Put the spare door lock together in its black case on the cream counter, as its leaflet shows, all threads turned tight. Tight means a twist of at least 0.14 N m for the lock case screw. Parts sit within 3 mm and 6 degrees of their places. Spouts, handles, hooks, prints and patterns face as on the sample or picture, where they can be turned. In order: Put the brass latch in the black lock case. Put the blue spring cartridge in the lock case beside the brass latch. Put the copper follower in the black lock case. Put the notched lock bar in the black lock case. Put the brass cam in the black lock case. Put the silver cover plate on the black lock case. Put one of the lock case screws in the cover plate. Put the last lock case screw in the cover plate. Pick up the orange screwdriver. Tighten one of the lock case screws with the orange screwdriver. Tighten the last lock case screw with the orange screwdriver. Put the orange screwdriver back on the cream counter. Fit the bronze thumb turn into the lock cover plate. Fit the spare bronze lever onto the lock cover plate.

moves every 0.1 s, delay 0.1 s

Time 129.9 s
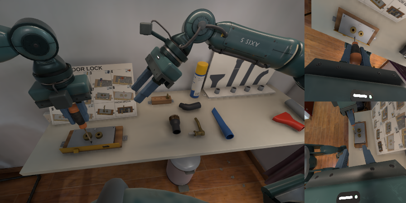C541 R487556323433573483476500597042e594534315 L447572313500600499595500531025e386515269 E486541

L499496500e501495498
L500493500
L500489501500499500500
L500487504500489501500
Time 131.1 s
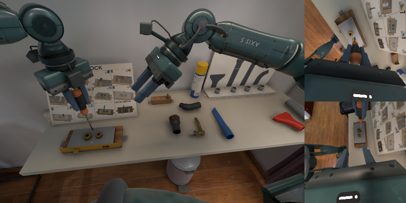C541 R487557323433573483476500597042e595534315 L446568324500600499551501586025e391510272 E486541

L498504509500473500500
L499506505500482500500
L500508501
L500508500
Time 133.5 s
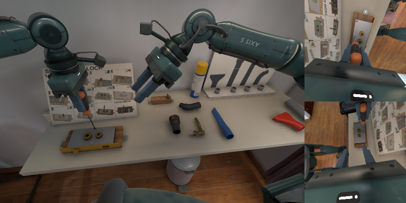C541 R487556323433573483476500597042e594534315 L445571326500600499497499400025e390522276 E486541

L497503501500555500500
L498503501500555501500e499506501
L498503501501556501500
L498503501501555501500e500504501
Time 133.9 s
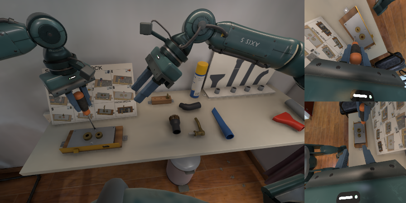C541 R487557323433573483476500597042e594534315 L444572326501600499428500430025e389525276 E486541

L498503502500556501500
L499503502500556501500
L499503502501552501500e500504501
L499503501501534501500
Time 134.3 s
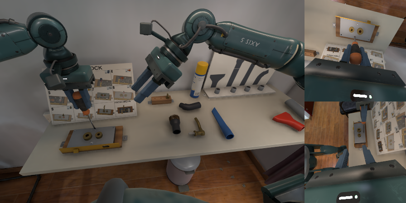C541 R487556323433573483476500597042e594534315 L444571327501600499400501501025e389527276 E486541

hold
hold
hold
L499499501
L499496501500497501500
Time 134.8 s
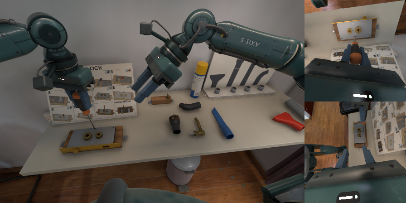C541 R487556323433573483476500597042e594534315 L444572327501600499402501521025e389527277 E486541

L499495501501477501500
L499496499501455501500e500493498
L500499498500443500500e499492497
L501500498500441499500
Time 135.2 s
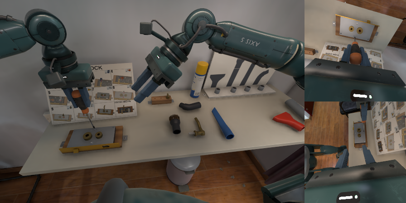C541 R487556323433573483476500597042e595534315 L444570327500600500402500479025e389525276 E486541

L501500499500441500500
L501500499500441500500e501493499
L501499499500440500500
L502499499500440500500
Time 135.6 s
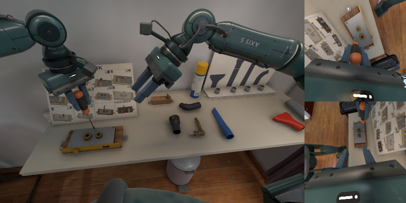C541 R487557323433573483476500597042e595534315 L444570326500600500461500408025e389522275 E486541

L501500499500440500500e502493499
L501500500500441500500
L502499501500441500500e502491499
L502500501500440500500
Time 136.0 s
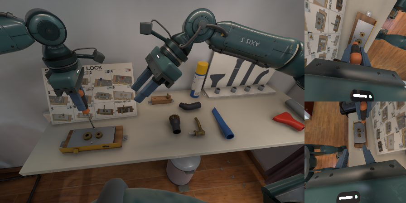C541 R487556323433573483476500597042e595534315 L445570326500600499534499406025e390520275 E486541

L501500501500441501500
L501500501500441500500e502492498
L501500501501440500500
L500499501501441500500
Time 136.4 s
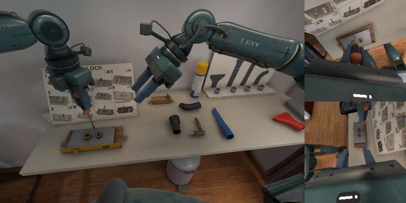C541 R487557323433573483476500597042e595534315 L446570327500600499593499464025e391517275 E486541

L500500502500440500500e503490498
L499500502500440500500
L499500501500440500500
L499499501500440500500e503490498
